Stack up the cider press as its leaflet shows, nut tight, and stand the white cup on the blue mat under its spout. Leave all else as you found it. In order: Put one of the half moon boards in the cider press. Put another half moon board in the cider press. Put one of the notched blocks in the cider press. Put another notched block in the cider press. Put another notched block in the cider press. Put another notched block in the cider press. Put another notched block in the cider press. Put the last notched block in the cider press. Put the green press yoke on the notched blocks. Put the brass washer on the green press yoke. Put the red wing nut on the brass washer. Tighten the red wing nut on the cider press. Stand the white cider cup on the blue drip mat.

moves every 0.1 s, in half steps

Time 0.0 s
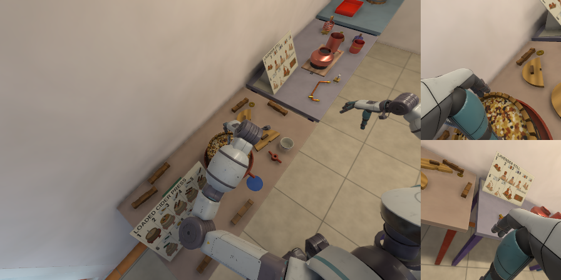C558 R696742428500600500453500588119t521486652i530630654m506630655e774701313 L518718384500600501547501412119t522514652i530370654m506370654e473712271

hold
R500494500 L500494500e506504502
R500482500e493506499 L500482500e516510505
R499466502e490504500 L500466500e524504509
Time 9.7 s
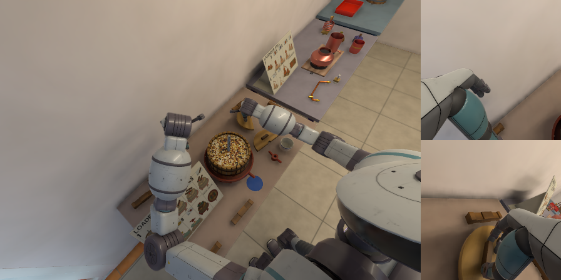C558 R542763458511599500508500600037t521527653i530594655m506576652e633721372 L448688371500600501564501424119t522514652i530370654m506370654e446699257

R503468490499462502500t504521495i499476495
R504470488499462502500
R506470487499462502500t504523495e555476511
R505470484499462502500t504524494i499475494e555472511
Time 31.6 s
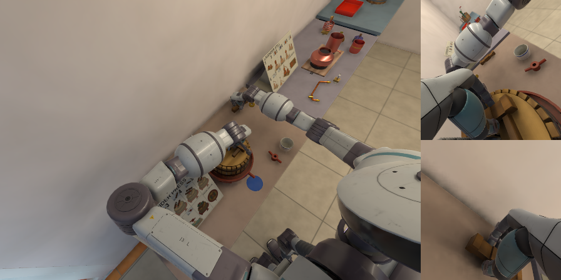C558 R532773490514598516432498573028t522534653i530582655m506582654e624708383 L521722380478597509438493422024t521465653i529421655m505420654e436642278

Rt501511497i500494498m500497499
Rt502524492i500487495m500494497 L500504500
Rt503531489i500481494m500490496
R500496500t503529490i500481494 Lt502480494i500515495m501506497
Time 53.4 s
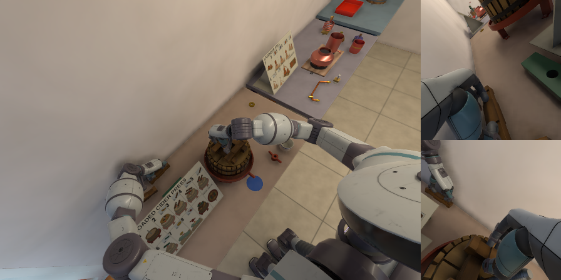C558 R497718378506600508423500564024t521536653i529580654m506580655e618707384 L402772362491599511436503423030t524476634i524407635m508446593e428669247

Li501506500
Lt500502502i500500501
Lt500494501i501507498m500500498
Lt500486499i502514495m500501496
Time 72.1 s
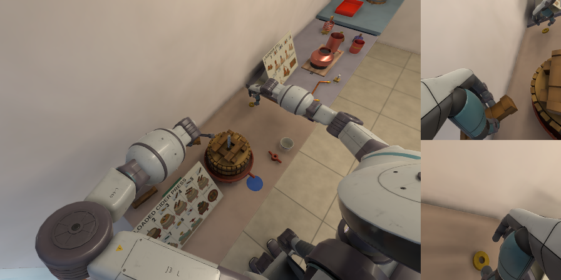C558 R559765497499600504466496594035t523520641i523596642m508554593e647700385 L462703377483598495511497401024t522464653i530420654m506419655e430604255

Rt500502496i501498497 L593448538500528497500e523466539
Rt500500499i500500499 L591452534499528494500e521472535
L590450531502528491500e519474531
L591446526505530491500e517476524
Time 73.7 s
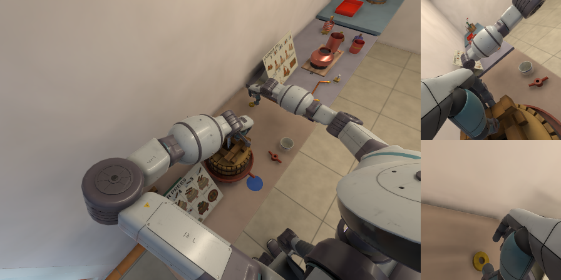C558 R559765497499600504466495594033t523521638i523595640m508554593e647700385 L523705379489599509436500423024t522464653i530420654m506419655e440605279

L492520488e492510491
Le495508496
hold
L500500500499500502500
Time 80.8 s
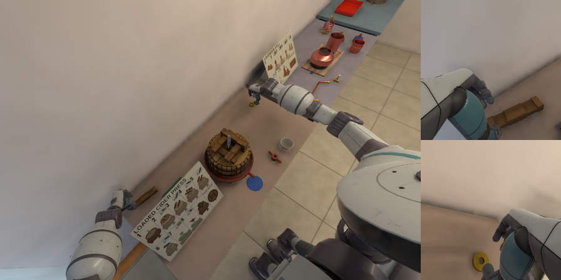C558 R559765497498600504466495594033t523521638i523595640m508554593e647700386 L377758314516598514566500425048t522477653i529407655m505408655e423643198

L489510494
hold
hold
hold
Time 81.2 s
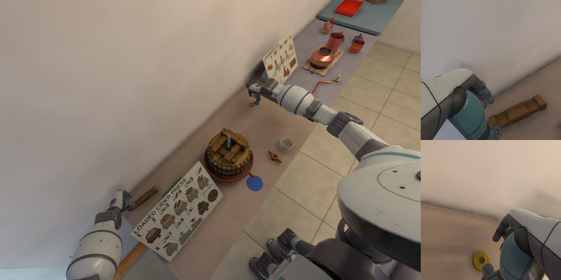C558 R559765497499600504466496594033t523521638i523595640m508554593e647700386 L376758314516598514566500425048t522477653i529407655m505408655e423644198

L500520500
L500538500
L500550500
L498544503
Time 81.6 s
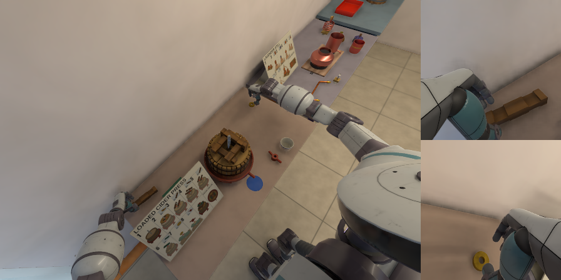C558 R559765497499600504466496594033t523521638i523595640m508554593e647700386 L376766314516598513566500425048t522477653i529407655m505408655e422647201

L499536502e499512517
L498524499e499506514
L500512500
L501504498
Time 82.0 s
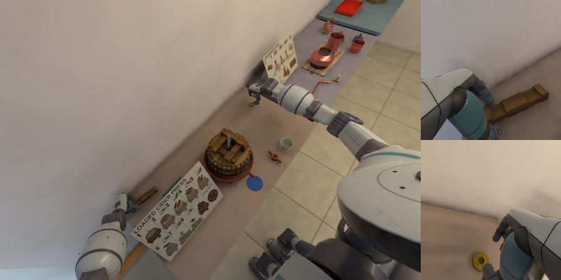C558 R559765497498600504466495594033t523521638i523595640m508554593e647700386 L376771314516598514566500425048t522477653i529407655m505408655e422649204

hold
Lt500497500i500503499m500503499
Lt500494500i500507499m500506499
Lt500491500i500510500m500509500
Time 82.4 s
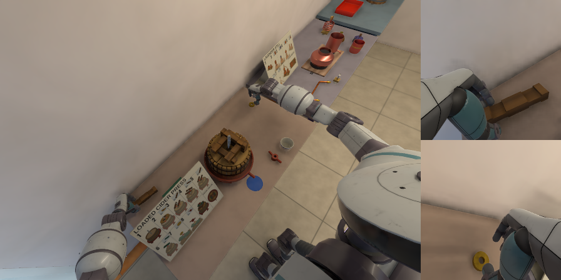C558 R559765497499600504466496594033t523521638i523595640m508554593e647700386 L376771314516598514566500425043t522474653i529411654m505411654e422649203

Lt500489500i500511500m500510500
Lt500490500i500511500m500511500
Lt500490500i500505500m500505500
Lt500496499i500503499m501501500
Lt501483494i500511496m501504497
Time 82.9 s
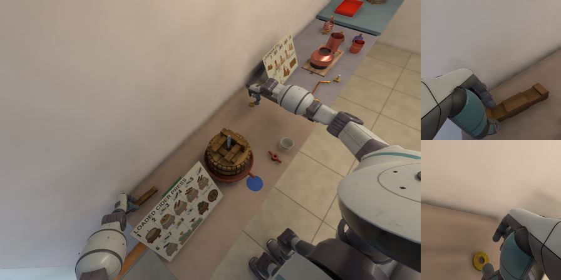C558 R559765497498600504466495594033t523521638i523595640m508554593e647700386 L376770314516598514566500425026t522466654i529419655m505420655e422649203

Lt502472489i500519493m501509495
Lt503468488i500521492m500510495
Lt503468489i500522493m500511496
hold
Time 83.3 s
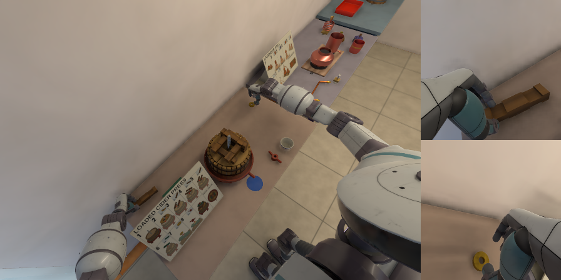C558 R559765497499600504466496594033t523521638i523595640m508554593e647700386 L376771314516598514566500425024t522465653i530421654m506420654e422649203

hold
Li499521492
hold
L500496500
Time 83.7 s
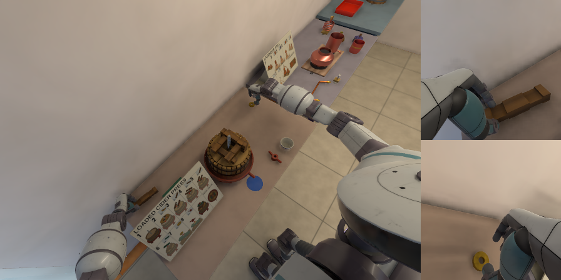C558 R559765497499600504466496594033t523521638i523595640m508554593e647700386 L376771314516598514566500425024t521465653i530421654m506420654e422649203

L504480501500502500500
L513460503500504500500
L531444506502506501500
L548436510502510501500
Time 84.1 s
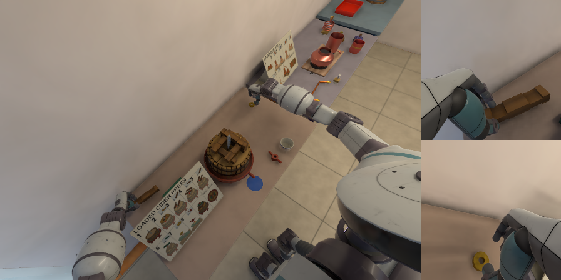C558 R559765497498600504466496594033t523521638i523595640m508554593e647700386 L380762315515598514564501423024t521465653i530421654m506420654e423646199

L563428514502514501500e503468467
L572426519502516501500
L574424526500516500500t505468488
L573426530501518498500
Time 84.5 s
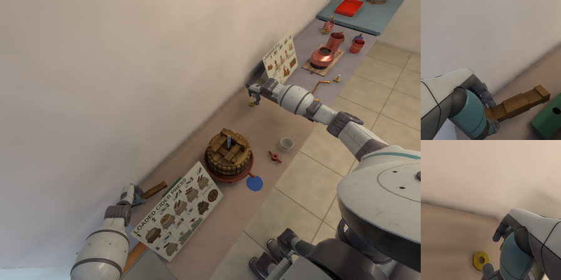C558 R559765497498600504466496594033t523521638i523595640m508554593e647700386 L393748318515598513556502417024t521465653i530421654m506420654e424640192

L569424539501518498500
L563424543501520498500e498470506
L559420552501520498500e495468519
L555422556501520498500e494470523
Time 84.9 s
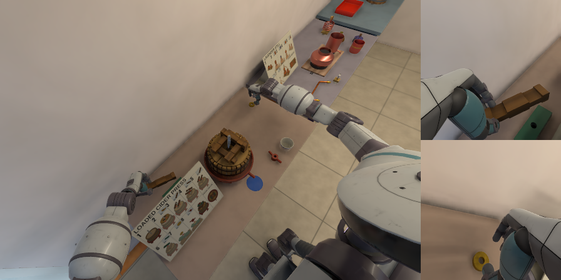C558 R559765497498600504466495594033t523521638i523595640m508554593e647700386 L408730328516598511542503409023t522464653i530421655m506420654e423635192

L552426559501522498500e493474535
L547424563501524498500
L547424566500524497500
L552432567500524497500
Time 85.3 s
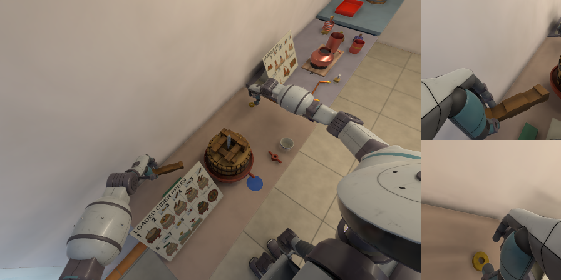C558 R559765497499600504466496594033t523521638i523595640m508554593e647700386 L419714341519598508526503404023t522464653i530421655m506420654e422629201

L555438569501526498500e493480561
L559442570500528500500e494480569
L569450567498532499500e495490570
L578458562500534497500e497498572
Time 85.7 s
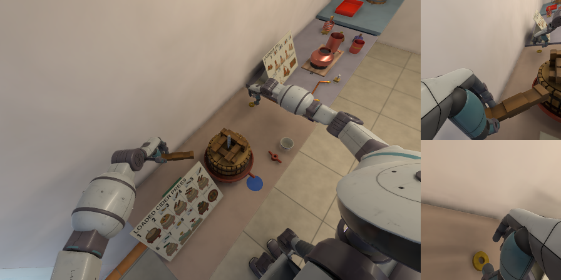C558 R559765497499600504466495594033t523521638i523595640m508554593e647700386 L433703355520598503504503400023t522464653i530421655m506420654e421626214

L585472557500534497500e499498568
L591482552498534499500e501502572
L598490547498536499500e503508574
L602500542498538499500e506512573
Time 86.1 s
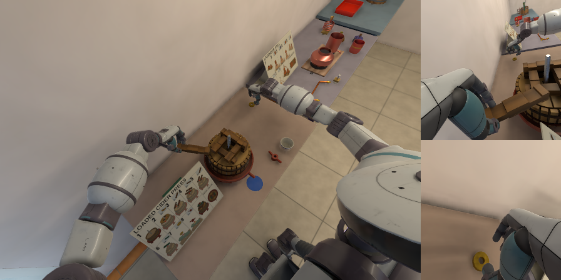C558 R559765497499600504466495594033t523521638i523595640m508554593e647700386 L450699364520598498482502402023t522464653i530421655m506420654e421626230

L603508538498538499500e509514576
L599508535498536499500e512514576
L598516531498536499500e513522577
L594518529498536499500e514524572
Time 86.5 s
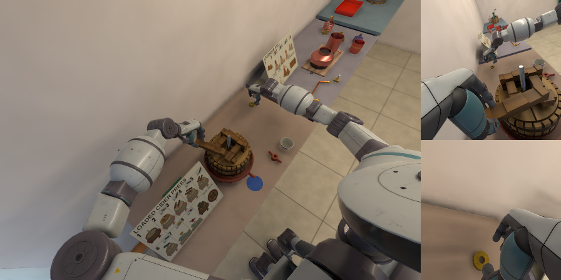C558 R559765496499600504466496594033t523521638i523595640m508554593e647700385 L474702372518598490452500412023t522464653i530421655m506420654e423629246

L581516526500532500500e516522566
L565516521500528500500e517520559
L548514517500520500500e514516544
L537516511498514499500e511516534
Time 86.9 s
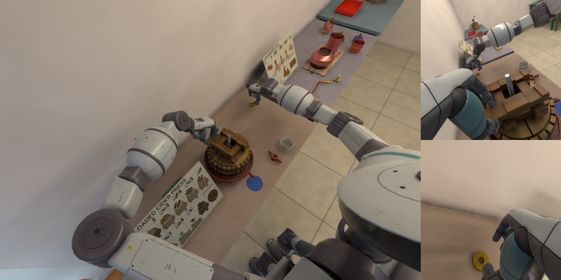C558 R559765497499600504466496594033t523521638i523595640m508554593e647700386 L487706376516598487437499422023t522464653i530421655m506420654e427633258

L519510505e505508517
L506500502501502498500
hold
hold
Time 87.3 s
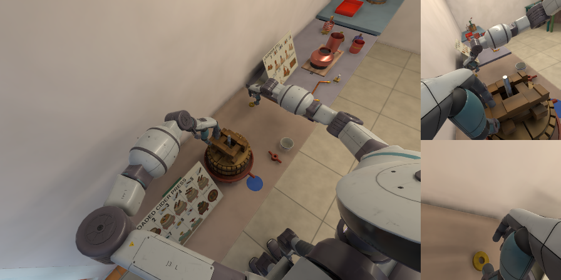C558 R559765497499600504466496594033t523521638i523595640m508554593e647700386 L489706377516598487436500424023t522464653i530421655m506420654e427634261

hold
hold
L508510503498502496500
L515516504498504493500
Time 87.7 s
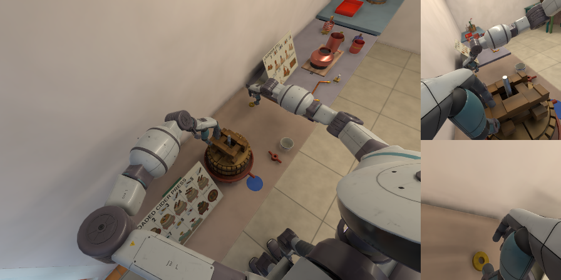C558 R559765497498600504466495594033t523521638i523595640m508554593e647700386 L490708377517597486435501424023t522464653i530421655m506420654e427635261

L510520503498504496500
L504514501
L500512500
L501512498
